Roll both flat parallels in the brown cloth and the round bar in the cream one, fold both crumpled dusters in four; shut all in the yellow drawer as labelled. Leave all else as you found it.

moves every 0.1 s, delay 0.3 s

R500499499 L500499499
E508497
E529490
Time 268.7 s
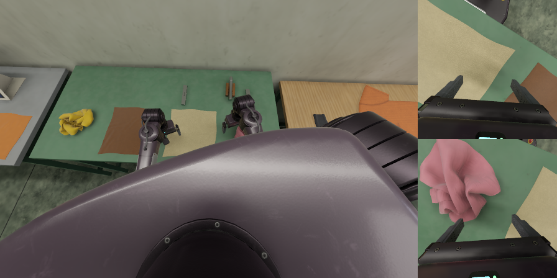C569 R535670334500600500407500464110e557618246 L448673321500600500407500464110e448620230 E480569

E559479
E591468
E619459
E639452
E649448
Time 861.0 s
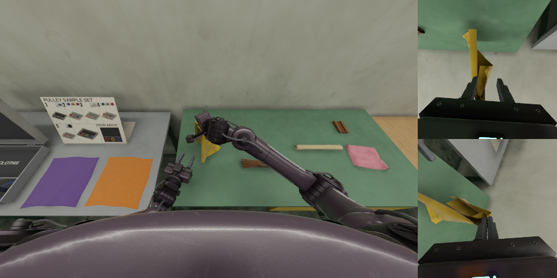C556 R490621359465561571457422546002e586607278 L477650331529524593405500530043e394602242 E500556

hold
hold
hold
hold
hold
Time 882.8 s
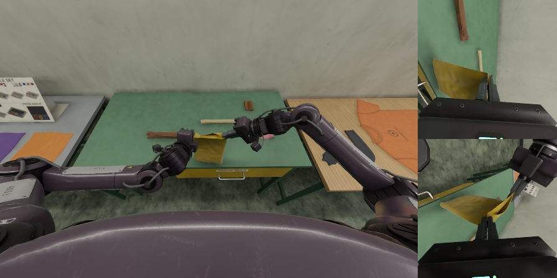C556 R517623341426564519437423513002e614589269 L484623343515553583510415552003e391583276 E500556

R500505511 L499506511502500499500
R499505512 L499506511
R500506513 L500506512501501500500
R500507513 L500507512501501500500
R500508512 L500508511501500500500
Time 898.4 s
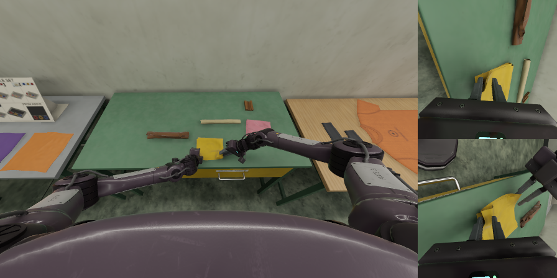C556 R521682349435575508425434509020e599583292 L485683348510574566511433573020e407602274 E500556

R512488496501499499500 L495488492499500500500
R511485495503499498500 L494484495498501500500
R512480494506499496500 L492477496496501501500
R512475493508498494500e519481492 L491472495495501501500
R512470492509498493500 L490466495494502501500
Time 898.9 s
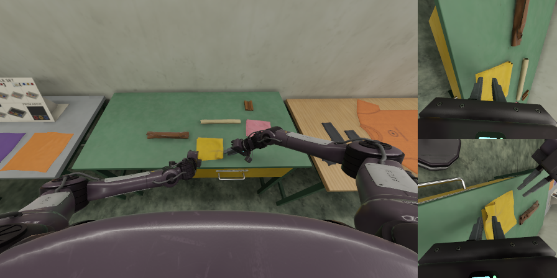C556 R529676348436577510424436506020e606579289 L482676342511576564512435575020e402599271 E500556

R511470492509498493500 L490466497493502501500
R506481495506499495500 L492478498
hold
hold
R500500500
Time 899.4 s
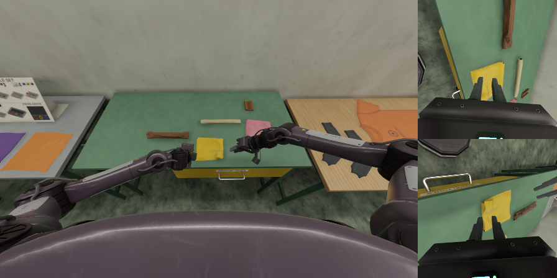C556 R534663345444581519417444496020e616569283 L478661341511581557515442580020e396597267 E500556

R500499499
hold
L500498497
hold
hold
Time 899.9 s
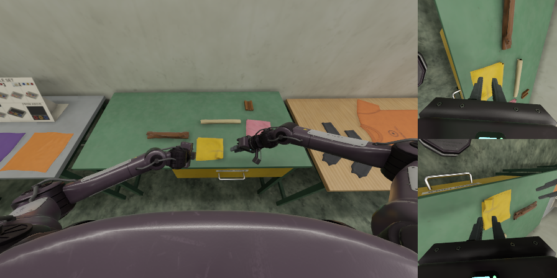C556 R534663345444581519417444496020e616569283 L478661341511582557515442580020e396597266 E500556

hold
B502498500
B507493500
B514485501
B522476501
L504501502499500501500 B528469501
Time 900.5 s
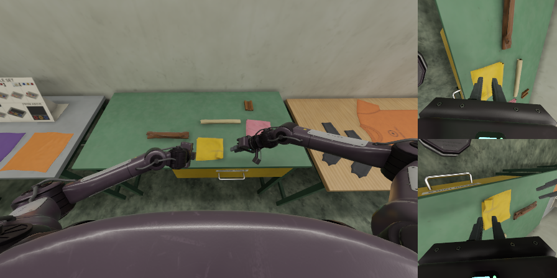C556 R534663346445581519417444496020e617569284 L478661342511581557515442580020e397597267 E500556

B534463500
B538458500
B542455501
B543453502
B544452501
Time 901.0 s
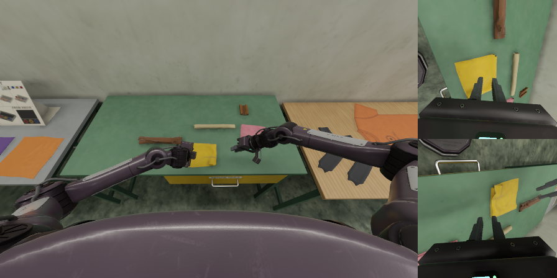C556 R534663346445581519417444496020e616569283 L478661342511582556515443581020e397598267 E500556

B543453501
B541455501
L499499498 B538459501
B533464501
B528469501
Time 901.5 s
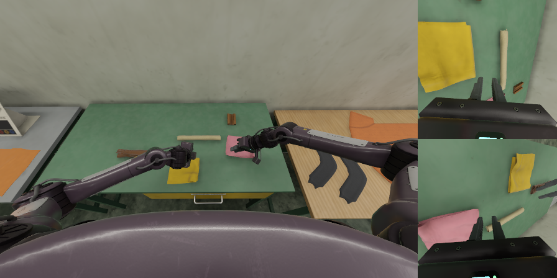C556 R534663345444581519417444496020e616569282 L478661341510582556515443581020e396597266 E500556

B522476500
B515484500
B507492500
hold
hold
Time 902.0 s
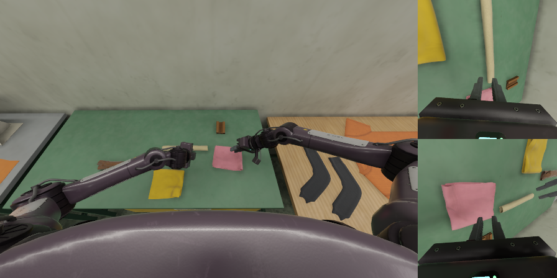C556 R533663344444581519417444496020e616569282 L477661340510582556515443581020e395597265 E500556

hold
hold
hold
R501501502503494496503 L501500500
R501500502506488491504
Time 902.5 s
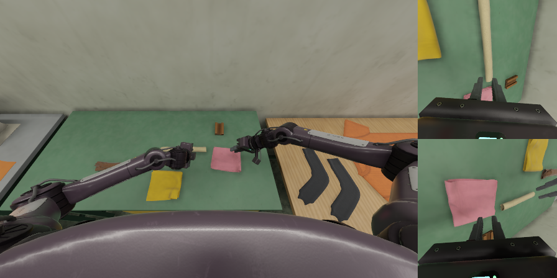C556 R534663345445581519417444496020e617569283 L478661341511582556515443581020e397598267 E500556

R500500502506487490500
R499501503506487490506
R499502503506487490500
R500502504506487490500
R500502505506487490500
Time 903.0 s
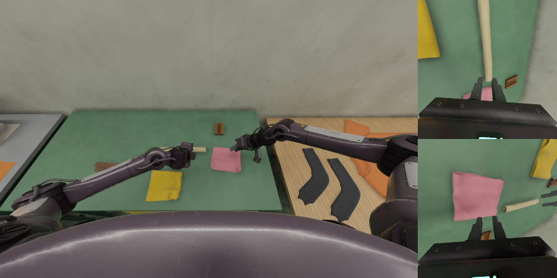C556 R534664347453586517413457475026e613567287 L478661341510582556515443581020e396597266 E500556

R500502505506487490504
R499503504506487491500
R499503504506488491500
R500503504506488491500e487494513
R500503504506488491504
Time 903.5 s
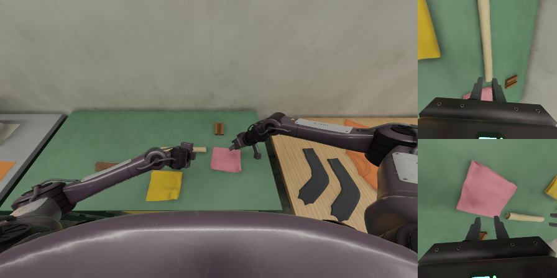C556 R534666349464592517416476452030e607566293 L478661341510582556515443581020e396597266 E500556

R499503505506488490500
R499503505505488491500
R498503505502487492500
R498504504499486493500
R498505503497486494500
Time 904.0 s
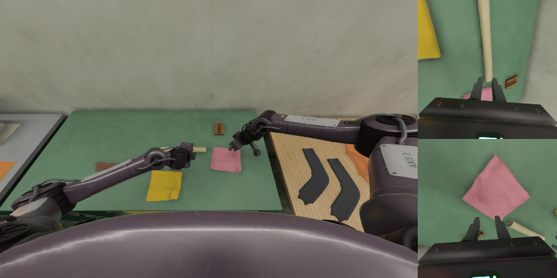C556 R534668353476595520428496431034e601563299 L478661341510582556515443581020e397597266 E500556

R497505503497487494500
R497505503497487494500
R497506504497487494500
R497506504497487494500
R497507504497486493500
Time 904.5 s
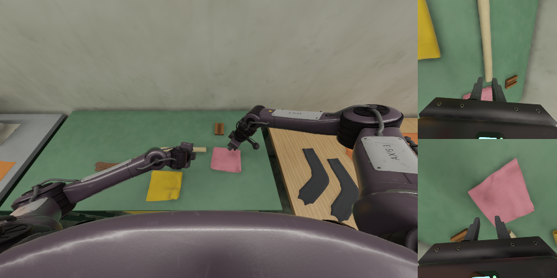C556 R533671355484598512448502415034e591563306 L478661341510582556515443581020e397597266 E500556

R497508504498487493500
R497508504498487494500
R497508504497487494500
R497508504497488495500
R498504502499493497500
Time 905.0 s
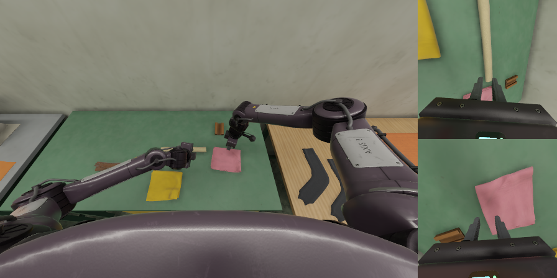C556 R531675358494600504472502404034e576564311 L478661341510582556515443581020e397597266 E500556

hold
R501499499
hold
R501500498499500500500
R500504498497500500500
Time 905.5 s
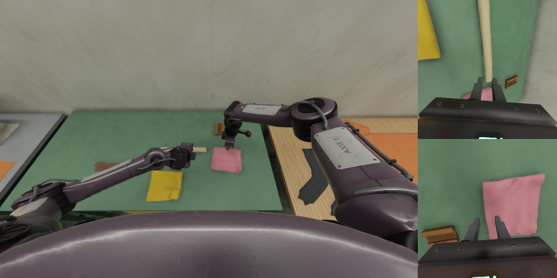C556 R530678360500600500486500401034e568565312 L478661341511582556515443581020e397597266 E500556

R499509497496499500500
R499510497496499501500
R499509497496499501500
R500508497497499500500
R500508497498500500500
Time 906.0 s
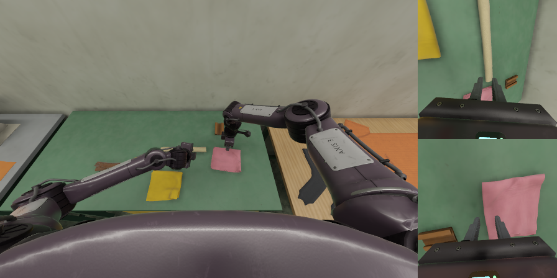C556 R529681360500600495487495401034e563569311 L478661341511582556515443581020e397597266 E500556

R500507498
R501507498
R501507498
R501507498
R501505498
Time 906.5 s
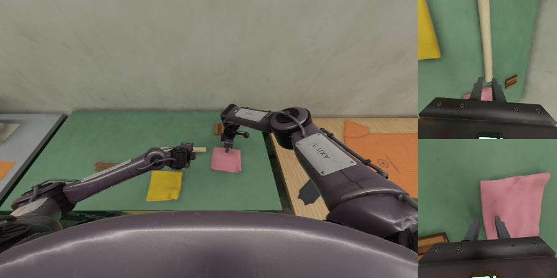C556 R529687359499600491487491401034e557573310 L478661341511582556515443581020e397597266 E500556

R501502498
R501503498500500500497
hold
R501503498500500500493
hold
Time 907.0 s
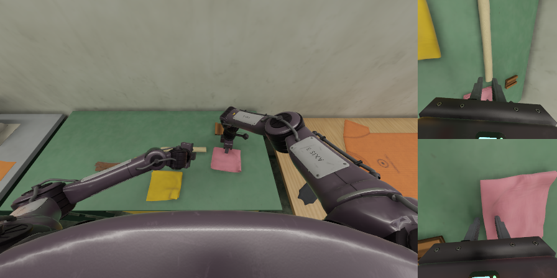C556 R529689360499600491487491401033e554576310 L478661341511582556515443581020e397597267 E500556

hold
hold
R501503497500500501496
R501503496
R501503497501500500496
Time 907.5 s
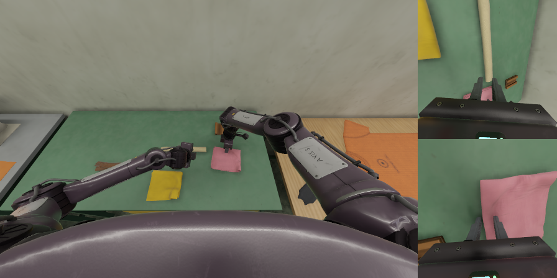C556 R529689360499600491487491401027e554576310 L478661341511582556515443581020e397597267 E500556

R501503496
R501503496501500500496
R501503496500500500500
R501503495500500500495
hold
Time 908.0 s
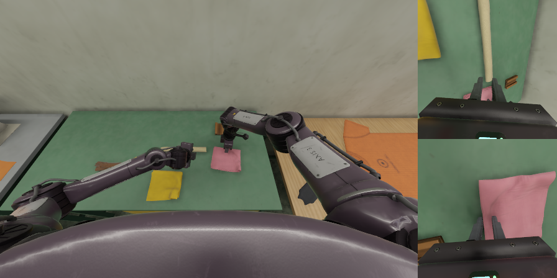C556 R529689359499600491487491401018e556575310 L478661341511582556515443581020e397597267 E500556

R501504496500500500497
R501504495
R501504495501500500497
R501504494
R501504494500500500496
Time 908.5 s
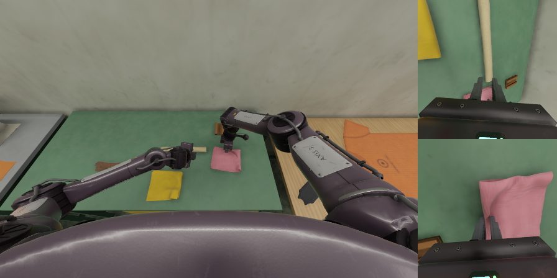C556 R529688359499600491487491401012e557575310 L478661341511582556515443581020e397597267 E500556

hold
R501505494
hold
hold
hold
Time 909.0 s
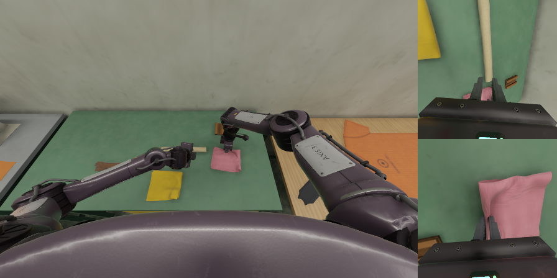C556 R529688358499600492487492401008e558574310 L478661341511582556515443581020e397597266 E500556

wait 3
R501504494
R501502494
R501499493500500500500e503496501
R502496493501500500500
R502493494502500500500
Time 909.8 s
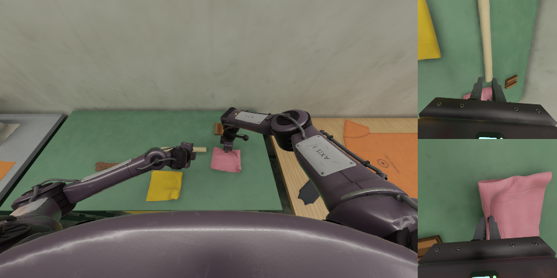C556 R528688357499600492487492401007e559574310 L478661341511582556515443581020e397597266 E500556

R501490494502500500500
R501486495503500499490
R501483497503500499500
R501482497503500500500
R501483497503500500500
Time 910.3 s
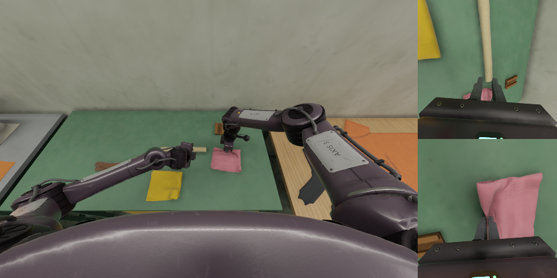C556 R528682355500600497487497401005e566568311 L478661341511582556515443581020e397597266 E500556

R500489497
R500496498
hold
hold
hold
